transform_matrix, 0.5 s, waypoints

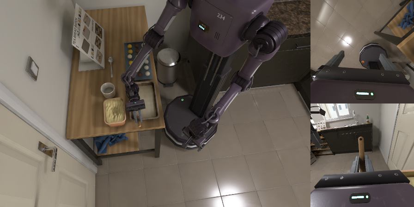R 550 -57 911, 50 85 -16, 86 -51 -4, 16. L 424 241 925, -1 0 -100, 0 -100 0, 110. Base. Camera 824 370 2014, -34 -35 -87, -73 68 1
right matrix: 0.116 0.858 0.500 0.550 0.123 -0.512 0.850 -0.057 0.986 -0.037 -0.165 0.911; gripper: 0.016
left matrix: 1.000 0.003 -0.005 0.424 0.003 -1.000 0.003 0.241 -0.005 -0.003 -1.000 0.925; gripper: 0.110
base: 0.000 0.000 0.000

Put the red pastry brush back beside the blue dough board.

right matrix: 0.082 0.812 0.578 0.526 0.220 -0.581 0.784 -0.076 0.972 0.063 -0.226 0.951; gripper: 0.010
left matrix: 1.000 0.003 -0.004 0.423 0.003 -1.000 0.004 0.240 -0.004 -0.004 -1.000 0.925
